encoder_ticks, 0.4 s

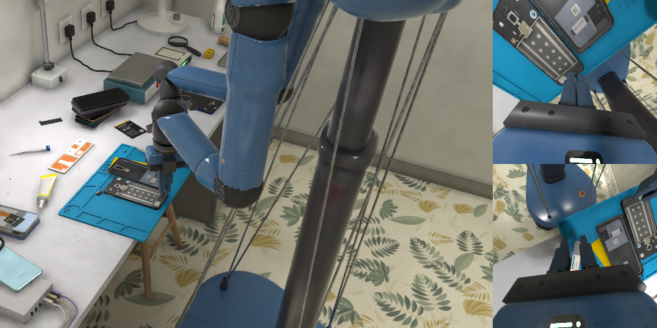R joints 1 -1 89 20 -108 14, 349 -146 44, -34 33 -88, 25 93 26, 22. L joints -39 -9 102 0 -94 168, 311 25 48, -1 0 -100, -78 -62 0, 6. Torso joints 740. Base. Camera -130 1092 989, 17 -79 -59, -94 -30 13
2057,2033,3060,2279,821,2206,22,1600,1948,3209,2049,983,3960,6,740,0,0,2048

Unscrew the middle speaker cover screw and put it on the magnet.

2057,2034,3059,2279,821,2206,22,1600,1948,3207,2049,986,3956,21,740,0,0,2048
